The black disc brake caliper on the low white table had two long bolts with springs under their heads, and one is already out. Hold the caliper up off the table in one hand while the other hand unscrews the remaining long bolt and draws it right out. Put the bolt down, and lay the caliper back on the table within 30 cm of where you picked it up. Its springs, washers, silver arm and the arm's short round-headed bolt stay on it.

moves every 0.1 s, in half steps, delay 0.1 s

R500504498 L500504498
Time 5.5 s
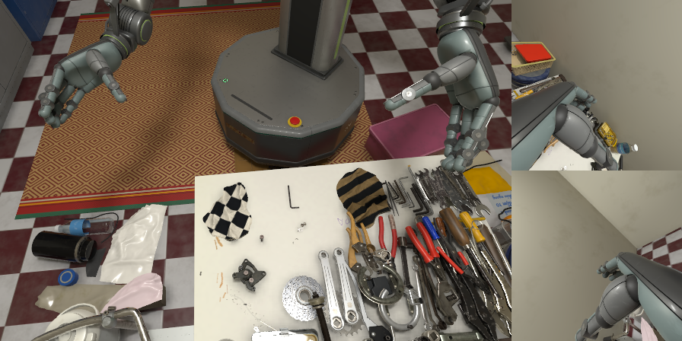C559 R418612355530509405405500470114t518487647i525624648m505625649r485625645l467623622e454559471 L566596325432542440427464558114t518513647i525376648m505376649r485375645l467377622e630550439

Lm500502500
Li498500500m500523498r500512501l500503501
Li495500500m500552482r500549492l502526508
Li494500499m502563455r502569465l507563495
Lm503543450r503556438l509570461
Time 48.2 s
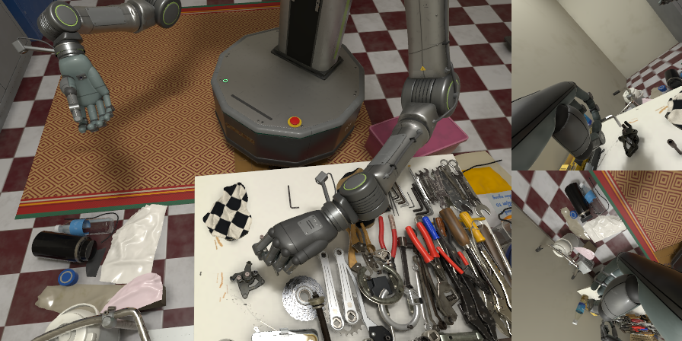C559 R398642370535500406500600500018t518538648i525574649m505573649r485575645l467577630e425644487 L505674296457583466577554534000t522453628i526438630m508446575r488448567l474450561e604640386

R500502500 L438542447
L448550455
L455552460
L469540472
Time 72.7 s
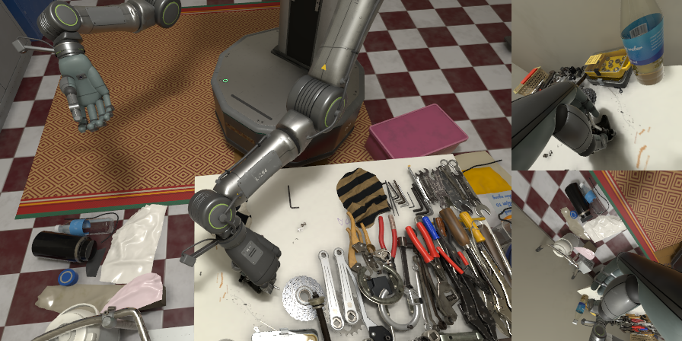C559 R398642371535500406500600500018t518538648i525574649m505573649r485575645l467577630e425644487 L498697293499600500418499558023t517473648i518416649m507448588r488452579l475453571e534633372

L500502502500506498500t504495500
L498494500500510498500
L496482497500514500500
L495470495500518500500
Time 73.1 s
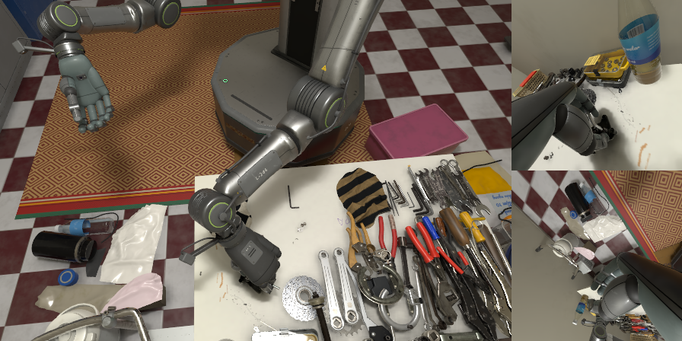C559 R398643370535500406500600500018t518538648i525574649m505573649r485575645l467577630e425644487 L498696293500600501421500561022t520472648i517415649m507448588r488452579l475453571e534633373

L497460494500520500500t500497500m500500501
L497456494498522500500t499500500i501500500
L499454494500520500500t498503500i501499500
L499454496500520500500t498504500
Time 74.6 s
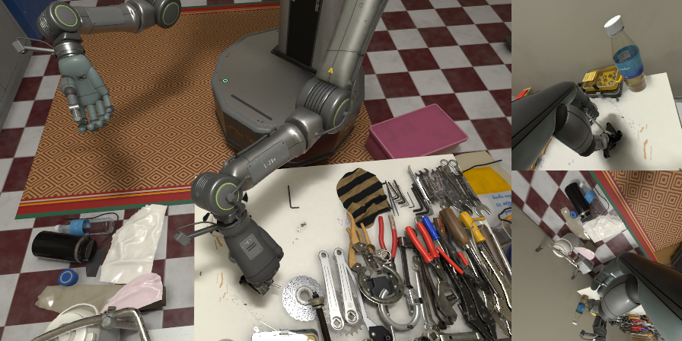C559 R398643370535500406500600500018t518538648i525574649m505573649r485575645l467577630e425644487 L497684292500600500434499575023t518473648i518415649m507448588r488452579l475453571e539636375

L529508496500524500500
L529514496498524500500
L521520497498518500500
L512530500
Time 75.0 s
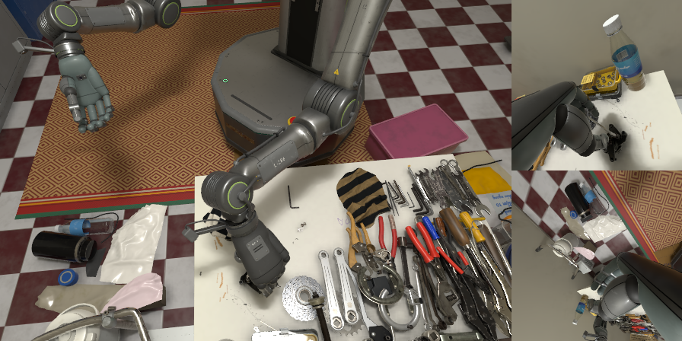C559 R398643370535500406500600500018t518538648i525574649m505573649r485575645l467577630e425644487 L500684291500600500442500582023t518473648i518415649m507448588r488452579l475453571e544638376

L506534501500504500500
L502536500
L502530500
L502526500
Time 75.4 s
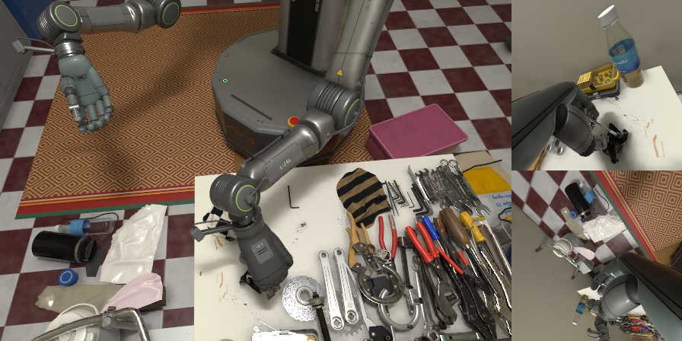C559 R397643370535500406500600500018t518538648i525574649m505573649r485575645l467577630e425644487 L502689291500600500446500584023t518473648i518415649m507448588r488452579l475453571e546639377

L502522500
L504522503
L505526505
L507530505
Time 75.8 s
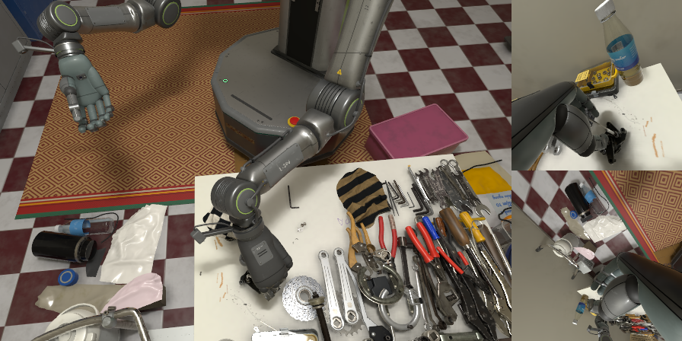C559 R398642371535500406500600500018t518538648i525574649m505573649r485575645l467577630e425643487 L501691291500600500446500584023t517473648i518415649m507448588r488452579l475453571e546640378

L507532505
Lt501501501
hold
Lt501502501
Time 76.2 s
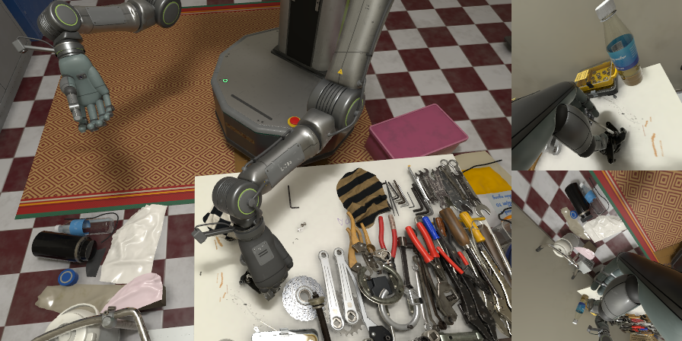C559 R398642371535500406500600500018t518538648i525574649m505573649r485575645l467577630e425644487 L501691291498600500446499584023t517472647i518415649m507448588r488452579l475453571e546640377

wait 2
L509538507t502502501
L511544510
L515552512499496496500
L514558514499490496500
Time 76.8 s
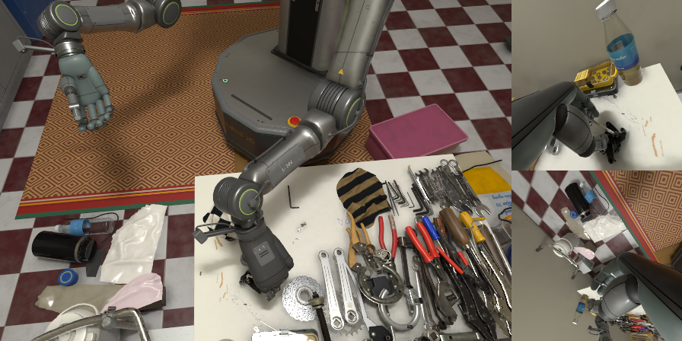C559 R398642371535500406500600500018t518538648i525574649m505573649r485575645l467577630e425644487 L502691291498600500446499584023t518473648i518415649m507448588r488452579l475453571e547640377

L516560514499484494500t501502502
L518560515499478492500
L518562515499474492500
L518562517499472492500t501503502
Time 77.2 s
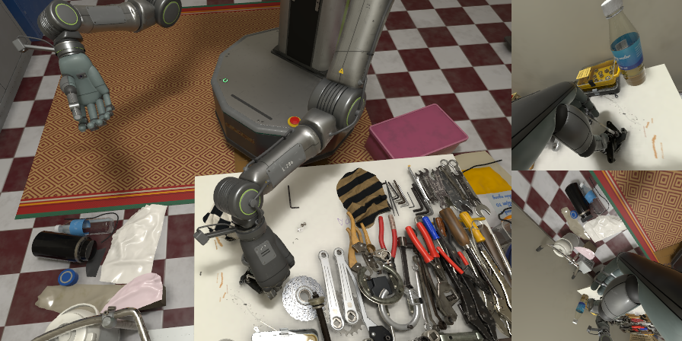C559 R398642371535500406500600500018t518538648i525574649m505573649r485575645l467577630e425643487 L502692292496600500440497580023t518473648i518415649m507448588r488452579l475453571e546639377

L518562517499472490500
L518562517499474490500
L516560516499480490500
hold
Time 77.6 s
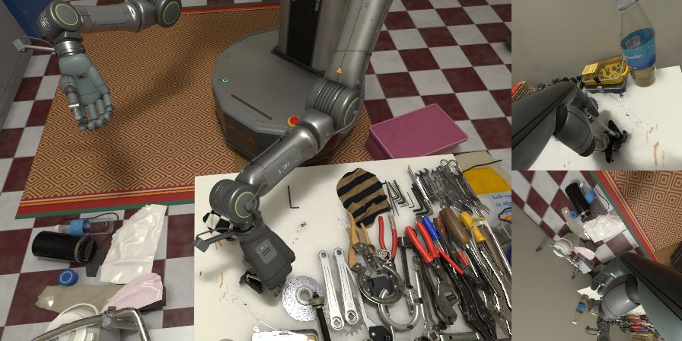C559 R398642371535500406500600500018t518538648i525574649m505573649r485575645l467577630e425644487 L503692292495600501431496572023t518473648i518415649m507448588r488452579l475453571e545638375

hold
L513560512
Lt500503502
hold
L512560514498496488500
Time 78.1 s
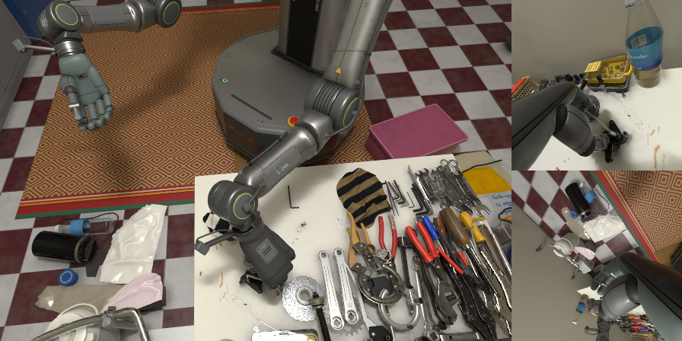C559 R398642371535500406500600500018t518538648i525574649m505573649r485575645l467577630e425644487 L503692293495600501428496569024t518473648i518415649m507448588r488452579l475453571e544638375

L512562514498490488500
L514562516500482488500
L514562518500474488500
L516562518500470488500
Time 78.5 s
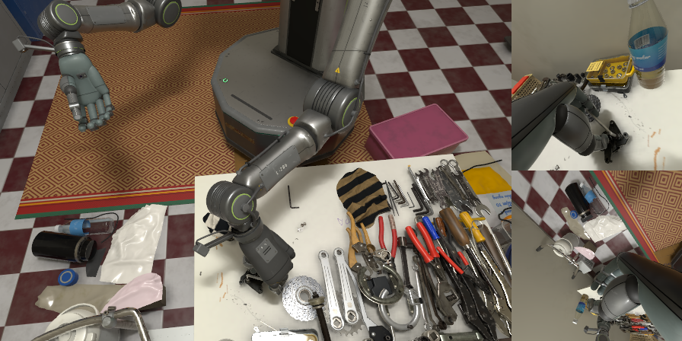C559 R398642371535500406500600500018t518538648i525574649m505573649r485575645l467577630e425644487 L504692293495600500424496565024t517473648i518415649m507448588r488452579l475453571e543637374

L515562520500470488500t501503501
L515562520500470488500
L515562520500470488500t503502501i499500500
L515560520500470486500
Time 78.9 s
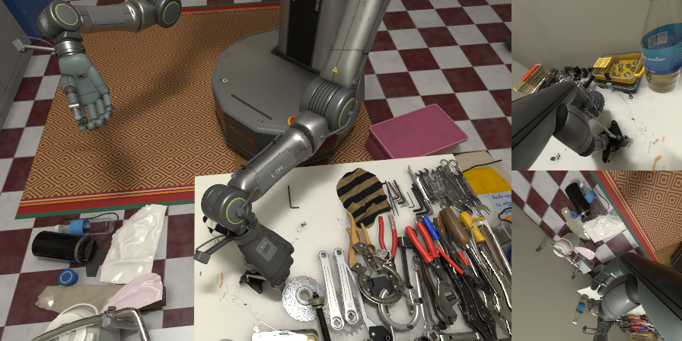C559 R398642371535500406500600500018t518538648i525574649m505573649r485575645l467577630e425644487 L504692294494600500415495553024t516474648i519416649m507448588r488452579l475453571e541635372

hold
Lt504502501
hold
hold
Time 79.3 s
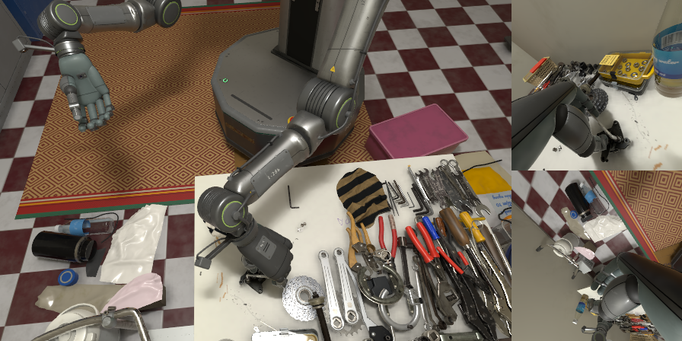C559 R398642371535500406500600500018t518538648i525574649m505573649r485575645l467577630e425644487 L504692294495600500411496546025t516474648i518415649m507448588r488452579l475453571e539634371

Lt505501502
L512560514502496488500t505500502i499500500
hold
hold
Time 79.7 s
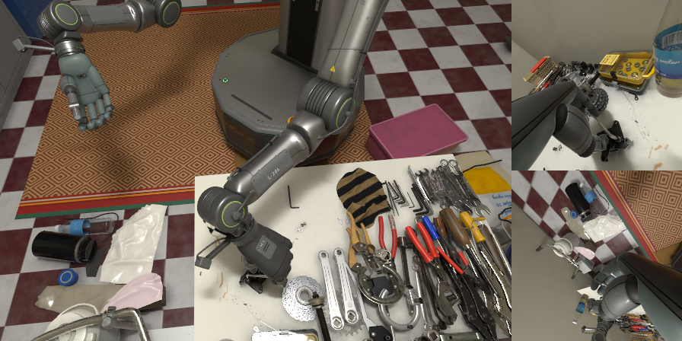C559 R398642371535500406500600500018t518538648i525574649m505573649r485575645l467577630e425644487 L504692294494600500411495545025t517474648i518415649m507448588r488452579l475453571e539634371

hold
L509552509500502486500t505500501
L505542507500508486500
L502532502500514486500t506499501i499500499
L500522500500516488500
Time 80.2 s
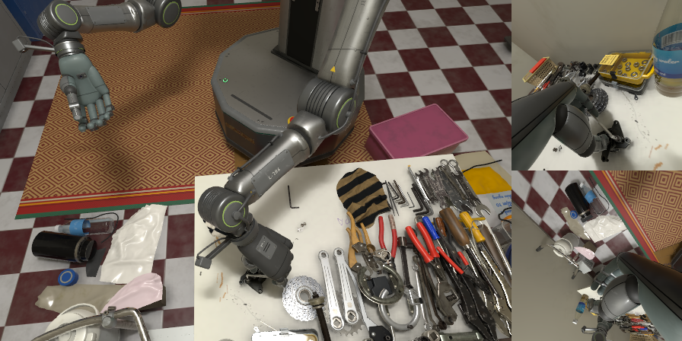C559 R398642371535500406500600500018t518538648i525574649m505573649r485575645l467577630e425644487 L504692294495600500412495547025t517474648i518415649m507448588r488452579l475453571e540634371

L498510498499514490500i500501500
L497500496499512492500
L497490496497510492500
L497478496497508494500
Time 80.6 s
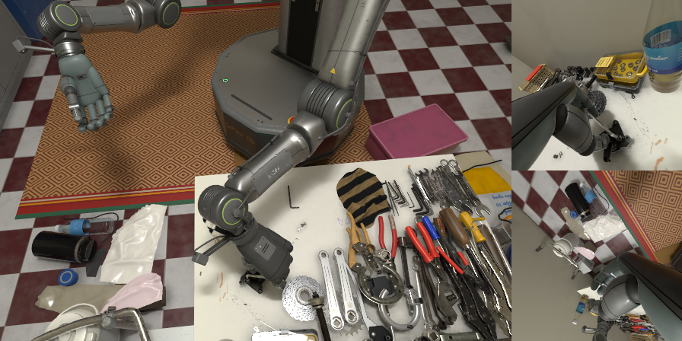C559 R398642370535500406500600500018t518538648i525574649m505573649r485575645l467577630e425644487 L504691294498600501416497554024t519474649i518415649m507448589r488452579l475453571e540635372

L496464497t500499500
L498456498t496500499
L500454500500500500500
L502454498500498500500t497500499
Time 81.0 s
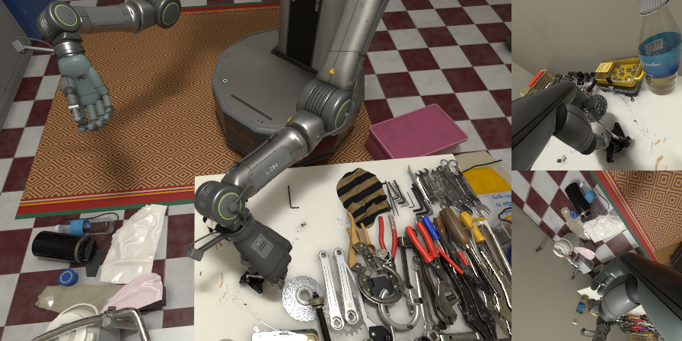C559 R397642370535500406500600500018t518538648i525574649m505573649r485575645l467577630e425644487 L504686293500600500418500557023t520473648i518415649m507448588r488452579l475453571e540635373

L502466500
Lt499500500
hold
hold
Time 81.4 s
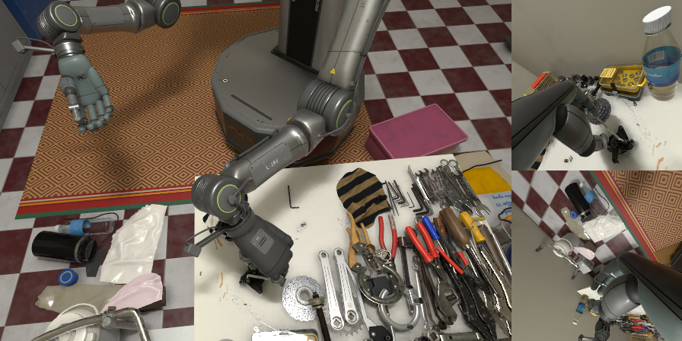C559 R397642370535500406500600500018t518538648i525574649m505573649r485575645l467577630e425644487 L504680293500600500418500557023t518473648i518415649m507448588r488452579l475453571e540634372

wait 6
Lt500501501i500498501m500500501
Lt500509502i501488502m500499513
Lt500520502i502477502m499489537
Lt500531500i505470500m498455554
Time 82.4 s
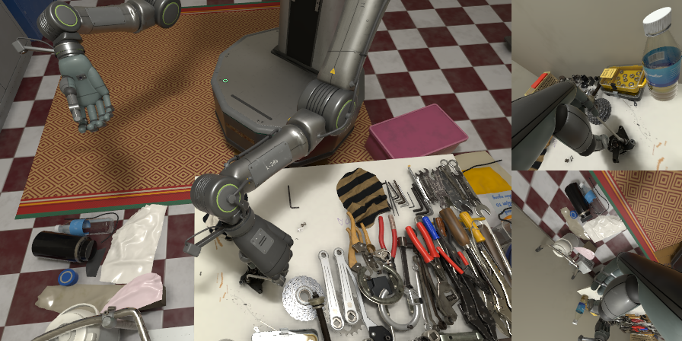C559 R398643370535500406500600500018t518538648i525574649m505573649r485575645l467577630e425644487 L504680293500600500417500556029t518476649i518411651m507449593r488452579l475453571e540634372

Lt501525498i506475497m499432542
Lt500518497i504489498m502443519
Lt500509498i505494499m502472503
Lm501491499
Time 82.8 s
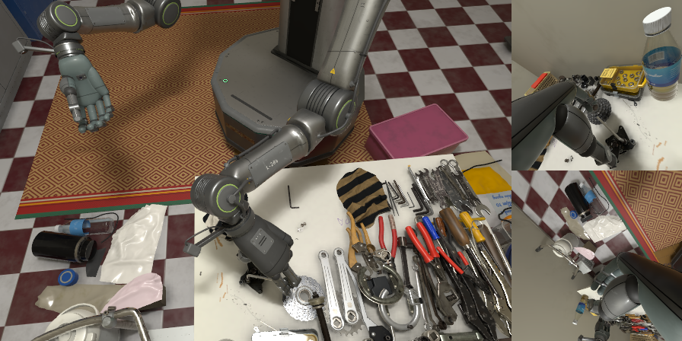C559 R398643370535500406500600500018t518538648i525574649m505573649r485575645l467577630e425644487 L504680293500600500417500557113t518510648i525379649m507381650r488452579l475453571e540634372

hold
L499504506496498501500t500496501i501505501m500503500
L496508514488494502500t500492501i500509501m500508500
L493512521480490501500t500489500i500511500m500511500
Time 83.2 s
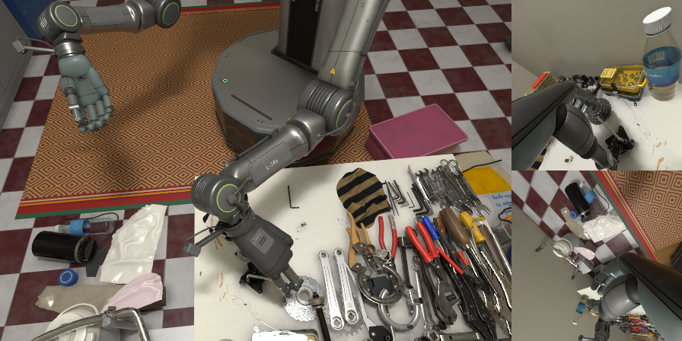C559 R398643370535500406500600500018t518538648i525574649m505573649r485575645l467577630e425644487 L504680294500600499417501556113t518510648i528380649m507379649r488452579l475453571e540635373

L491516525475488503500t500489500i500510500m500511500
L488516527473488503500t500490500i500510500m500510500
L488518529473490503500t500490500i500510500m500510500
L488516529473490503500t500489500i500510500m500510500
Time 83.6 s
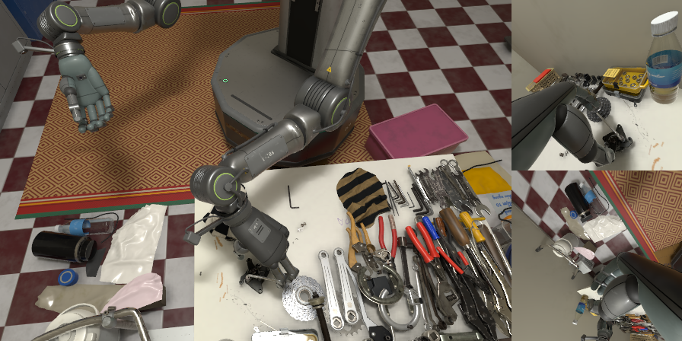C559 R397643370535500406500600500018t518538648i525574649m505573649r485575645l467577630e425644487 L502682297499599486414506551084t518496648i528394650m507393649r488452579l475453571e538639381

L488516527471488502500t500489500i500510500m500511500
L488518527471488502500t500489500i500510500m500511500
L488518527471488502500t500490500i500510500m500511500
L488520527473488503500t500498500i500505500m500505500
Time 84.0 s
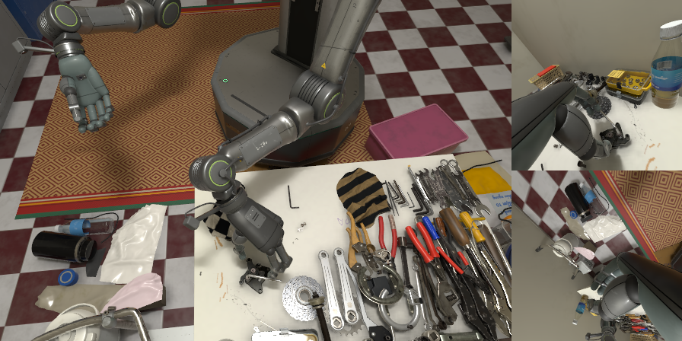C559 R397643370535500406500600500018t518538648i525574649m505573649r485575645l467577630e425644487 L500684301499596471411513544057t518482648i528408649m507407649r488452579l475453571e536643390

L488518527473488503500t500498500i500503500m500504500
L488518527473490503500t500502500m501500500
L488520529473490503500t500496499i500504499m500502499r500500499l500500499
L491516523475492503500t500499500i501500500m500501500r500500499l501500500
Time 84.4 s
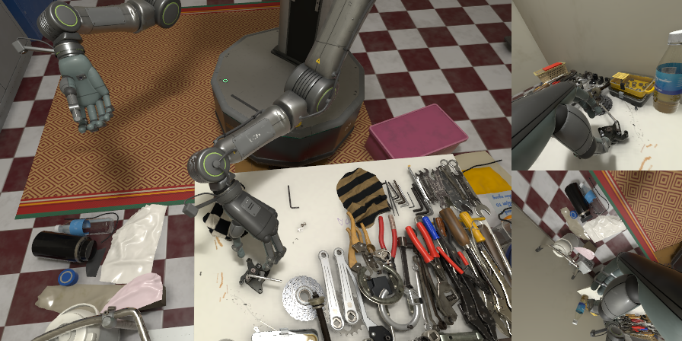C559 R398643370535500406500600500018t518538648i525574649m505573649r485575645l467577630e425644487 L498686304500591460409517537050t518479648i528412649m507412649r488452579l475453571e534644396

Lt500498500i500501500l501500500
Lt500493500i500503500m500503500r500500499l500500499
Lt500498500i500499500m500500501r500500501l499500500
Lm500499500r500500501
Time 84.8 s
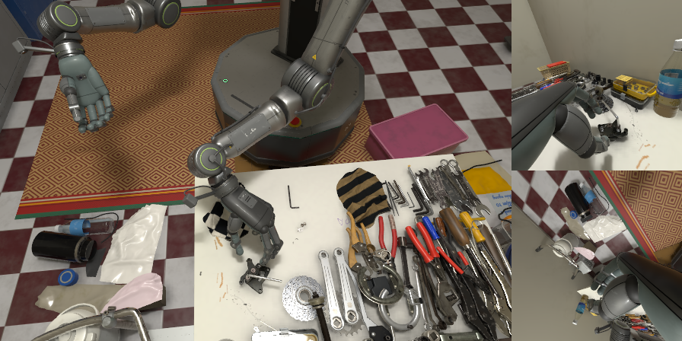C559 R398643370535500406500600500018t518538648i525574649m505573649r485575645l467577630e425644487 L497687306501587450407520532042t518474648i528415649m507414649r488452578l475453570e532645401

L500502500l500500501
hold
L501510496l501500500
L502524488
L503536480
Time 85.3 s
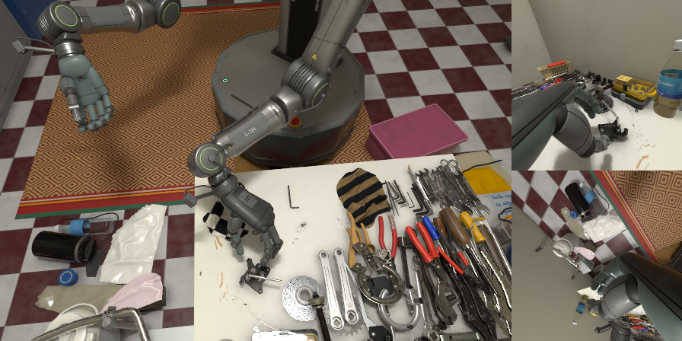C559 R398643370535500406500600500018t518538648i525574649m505573649r485575645l467577630e425644487 L497688306501587450407519532046t518476648i528412649m507412649r488452579l475453571e532645401

L503544476
L503542476500500502500
L503536480
L500530482
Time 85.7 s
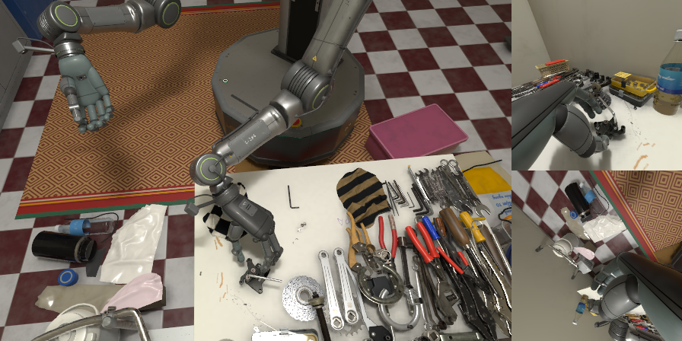C559 R398643370535500406500600500018t518538648i525574649m505573649r485575645l467577630e425644487 L498694303501587450407519532046t518476648i528412649m507412649r488452579l475453571e532644397

L500528484
L500528486
L500528486
L502524488
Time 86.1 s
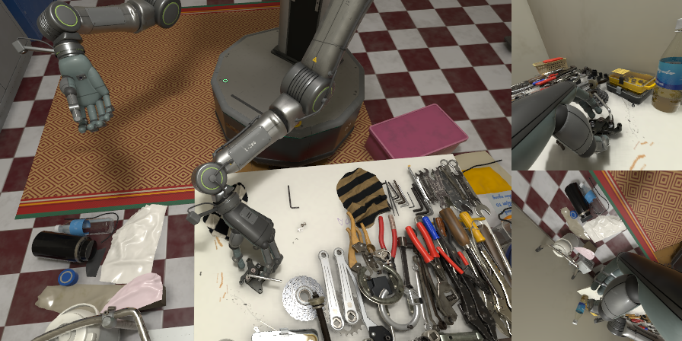C559 R398643370535500406500600500018t518538648i525574649m505573649r485575645l467577630e425644487 L498698300501586450407519532046t518476648i528412649m507412649r488452579l475453571e532643394

hold
hold
hold
hold
Lt500499500i500502500m500501501
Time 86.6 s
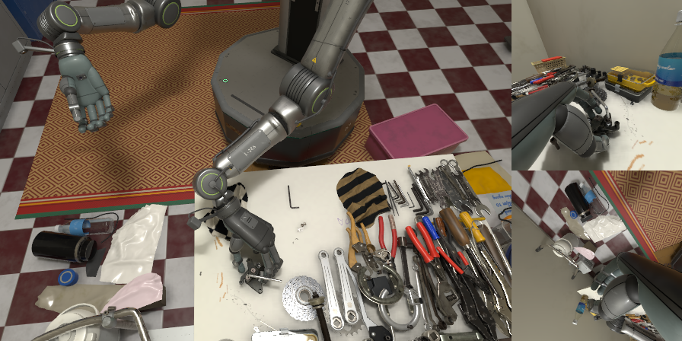C559 R398643370535500406500600500018t518538648i525574649m505573649r485575645l467577630e425644487 L498700299501586450407519532045t518476648i528412649m507413649r488452579l475453571e531642393

Lt500495500i500505500m500504501
Li500505500
Lt500496500i500505500m500505500
Lt500501500i500505500m500506500
Li500505500
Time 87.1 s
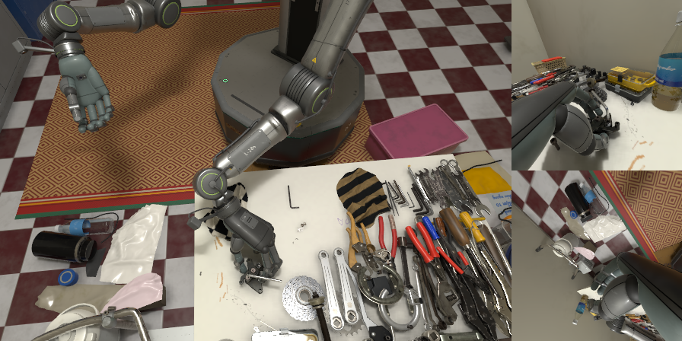C559 R398643370535500406500600500018t518538648i525574649m505573649r485575645l467577630e425644487 L498700299501586450407519532037t518472648i528420649m508416650r488452579l475453571e531642393

Li500505500m500506500
Li500505500m500507499
Li500505500
Li500506500m499507499
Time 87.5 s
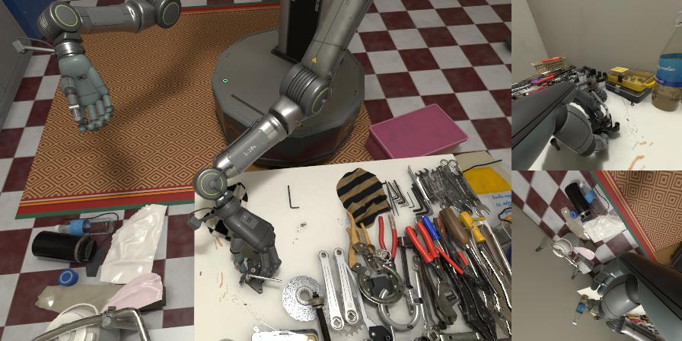C559 R398643370535500406500600500018t518538648i525574649m505573649r485575645l467577630e425644487 L498700299501586450407520532034t518473648i528425649m508419650r488452579l475453571e531642393

Li500501500
Lm500505500
Lm500504500
Lt500491499i499507498m500502499r500500499
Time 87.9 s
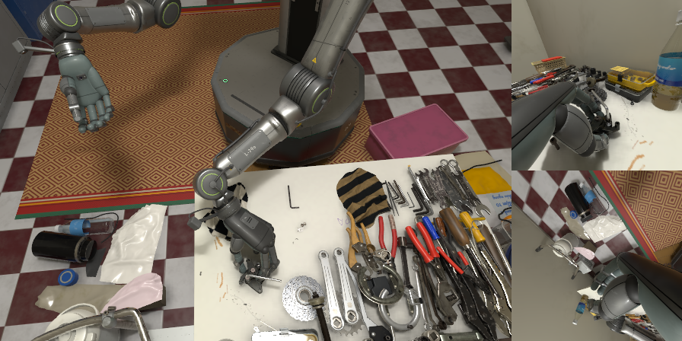C559 R398643370535500406500600500018t518538648i525574649m505573649r485575645l467577630e425644487 L498700299501587450407519532030t518474648i529425650m508426649r488452579l475453571e531642393

Lt502475494i498515496m499509496r500500497l500500497
Lt503461487i496521492m499516492r500500496l501500497
Lt503468489i496518493m499514493r500500496l501499497
Lt503472491i497517494m499512494r500500496l501499497
